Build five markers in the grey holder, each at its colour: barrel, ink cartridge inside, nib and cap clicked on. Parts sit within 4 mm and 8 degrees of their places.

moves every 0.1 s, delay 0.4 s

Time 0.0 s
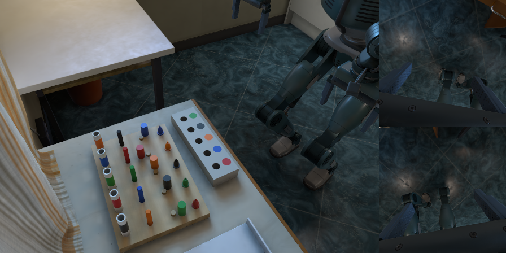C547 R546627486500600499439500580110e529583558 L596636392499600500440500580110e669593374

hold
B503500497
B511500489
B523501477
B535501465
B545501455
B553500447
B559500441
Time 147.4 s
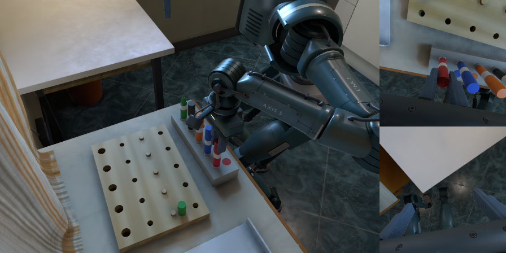C547 R478627512499600499492501600110e503583582 L516649375499600499457501590020e582601338

L502505500
L502501500501500499510
L501501500500500499508
hold
L500499500
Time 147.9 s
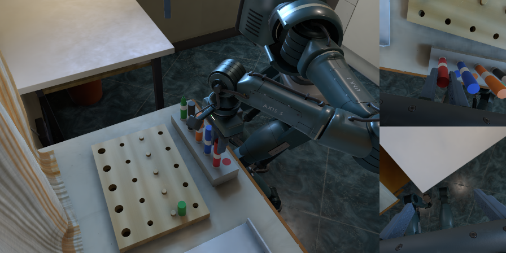C547 R478627512499600500492500600110e503583582 L517649375499600499457500590020e582601338

hold
hold
hold
L499493500
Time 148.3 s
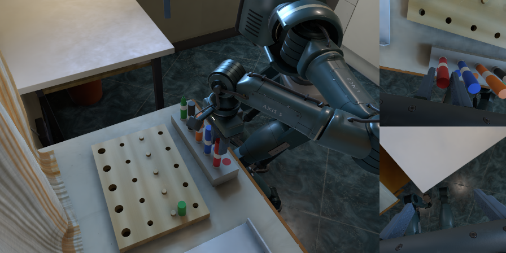C547 R478626512500600500492500600110e503583582 L517649375500600499457501590028e582601338

L499485500
L498477499
L496473495500500500505
L488476483
L479484471
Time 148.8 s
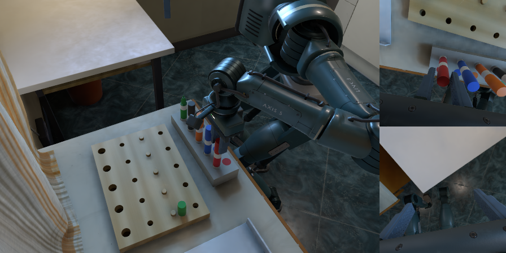C547 R478627512500600500492500600110e503583582 L517646375499600499457500590028e582601338

L474496464
L471506460
L472516460500500500500
L474523463
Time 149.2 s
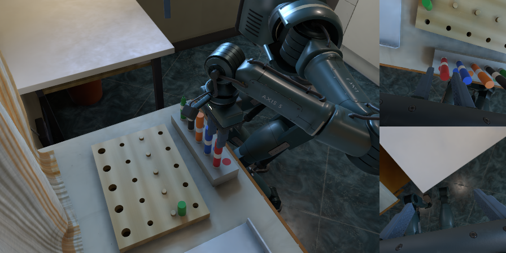C547 R478627512500600500492500600110e503583582 L512636368499600500457500590033e578600338

L477530467
L481535473
L487536481
L493532489
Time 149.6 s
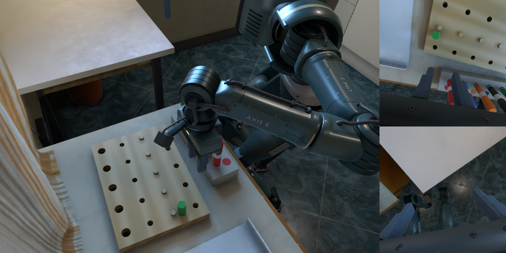C547 R478627512499600500492500600110e503583582 L500641352500600501457499590033e573599337

L496525494
L499516498
L500508499
hold
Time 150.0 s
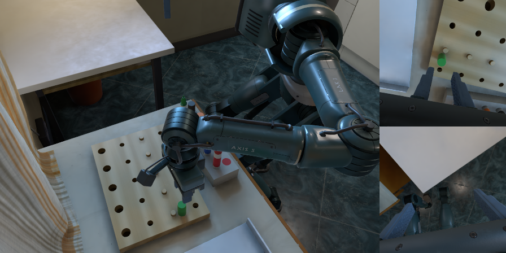C547 R478627512500600500492500600110e503583582 L494655344500600501457499590033e569600337

hold
hold
L501507501
L501515501
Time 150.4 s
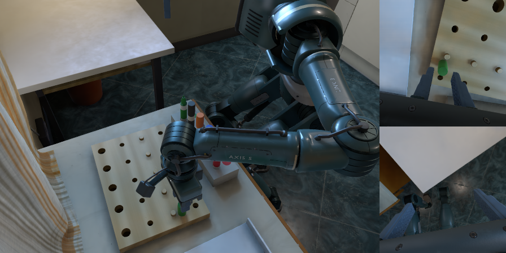C547 R478627512500600500492500600110e503583582 L493660343499600500457500590033e569600337

L501519501
L500518500
L500514500
L500509500
L500504500
